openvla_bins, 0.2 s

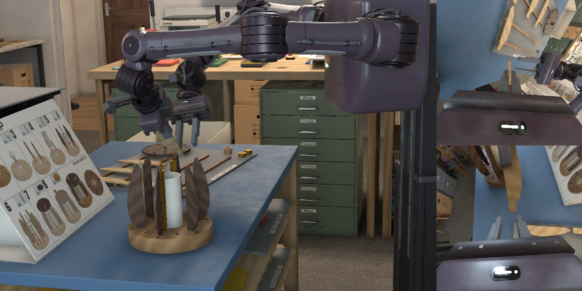R -81 -9 1862, -4 87 -50, -94 14 31, 31. L -124 -33 1752, 28 52 81, -1 -84 55, 4. Base. Camera 574, -4 -97 -24

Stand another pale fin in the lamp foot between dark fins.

127 127 132 139 149 117 71 110 131 102 107 102 125 0 128 128 128
